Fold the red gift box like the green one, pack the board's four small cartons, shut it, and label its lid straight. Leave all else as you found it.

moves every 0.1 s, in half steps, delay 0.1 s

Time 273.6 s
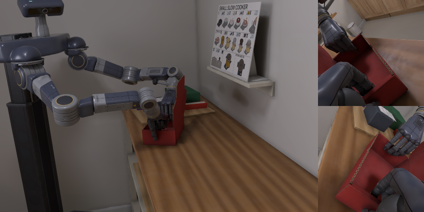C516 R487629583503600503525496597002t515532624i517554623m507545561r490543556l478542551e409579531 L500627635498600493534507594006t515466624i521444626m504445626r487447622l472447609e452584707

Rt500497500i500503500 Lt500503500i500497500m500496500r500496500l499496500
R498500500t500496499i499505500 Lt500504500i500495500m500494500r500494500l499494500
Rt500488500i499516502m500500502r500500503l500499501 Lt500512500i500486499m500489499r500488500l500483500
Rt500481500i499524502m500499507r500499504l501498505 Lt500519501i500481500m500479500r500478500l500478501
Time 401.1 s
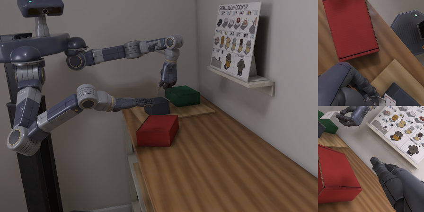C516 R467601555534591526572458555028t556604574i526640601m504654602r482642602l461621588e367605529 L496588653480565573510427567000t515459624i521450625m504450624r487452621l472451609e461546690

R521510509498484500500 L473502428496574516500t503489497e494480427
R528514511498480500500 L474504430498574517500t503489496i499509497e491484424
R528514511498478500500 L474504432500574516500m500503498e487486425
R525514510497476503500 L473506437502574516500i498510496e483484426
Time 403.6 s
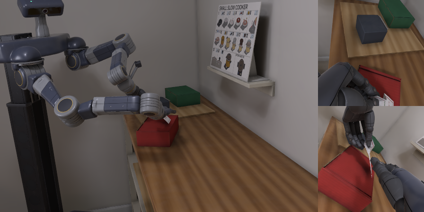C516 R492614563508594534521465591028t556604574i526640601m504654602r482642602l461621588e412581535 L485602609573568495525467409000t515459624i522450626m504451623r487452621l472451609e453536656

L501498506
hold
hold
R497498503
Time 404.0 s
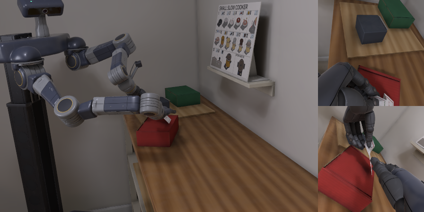C516 R492614563508594534521465591028t556604574i526640601m504654602r482642602l461621588e412581535 L485602610573568495525467409000t515459624i522450626m504451623r487452621l472451609e453536656

hold
L499500502502502500500
L500504502506506499500
L500508502508508498500
L500508500508510498500
L496510501506508499500
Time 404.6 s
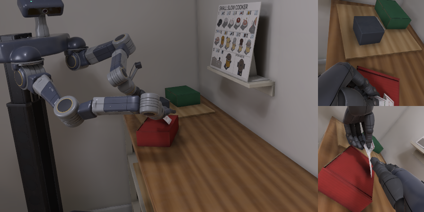C516 R492614563508594534521465591028t556604574i526640601m504654602r482642602l461621588e411581535 L486603610574568495521470407000t515459624i522450626m504451623r487452621l472451609e453536655

L491516504503504497500
L485520506501500496500t503489496i498511495
L485520506499500494500
L485520506
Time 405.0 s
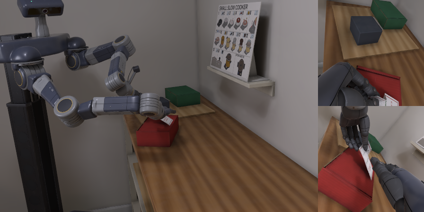C516 R492614563508594534521465591028t556604574i526640601m504654602r482642602l461621588e411581535 L484607610575566495517473405000t515459624i522450625m504451623r487452621l472451609e453538654

L487518505499500496500
L491516504499500494500e499506494
L491514504499500494500e499506494
L493510504e499506494
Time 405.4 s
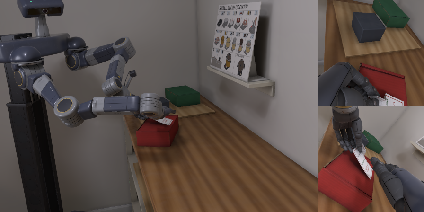C516 R492614563508594534521465591028t556604574i526640601m504654602r482642602l461621588e411581535 L482611610577563494516471406000t515459624i522451625m504451623r487452621l472451609e453540653

hold
L499500502
hold
hold
R500516531502500500500
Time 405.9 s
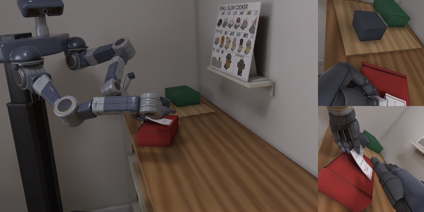C516 R492614563508594534521465591028t556604574i526640601m504654602r482642602l461621588e411581535 L481612611578562494516471406000t515459624i522451625m504451623r487452621l472451609e452541653

R501536560506502499500
R501546570508504498500 L499498502
R500544566507504496500
R500544566507502496500e495534520
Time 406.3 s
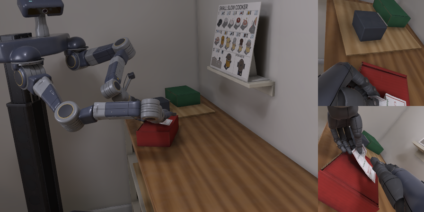C516 R493621573509593537522462590028t556604574i526640601m504654602r482642602l461621588e410588538 L481612611578562494516471406000t515459624i522451625m504451623r487452621l472451609e453541653

R501544562506502499500
R503540551504502499500
R504536538
R501532520
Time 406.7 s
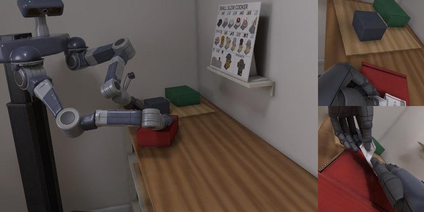C516 R493630586511591541523458588028t556604574i526640601m504654602r482642602l461621588e409595542 L481612610578562494516471406000t515459624i522451625m504451623r487452621l472451609e452541653

R500530506
R499532502t501499501i500502497
R496536501i500501498r500503496
R496532501i499500499r500502497
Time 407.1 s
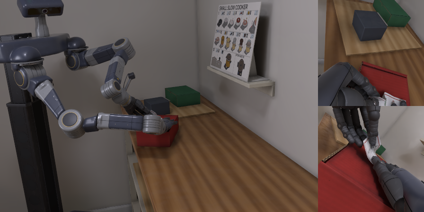C516 R494635588512590543523455587028t556606571i528644597m504654601r482643600l461621588e410597545 L481613610578562494516471406000t515458624i522450625m504451623r487452621l472451609e453541653

Rt500498504i498497503m500499502r501498502
Rt500497505i498498500r500501498
Ri498496503
Rt500496506i498497501m500496504r500501497 L500500502500500500500
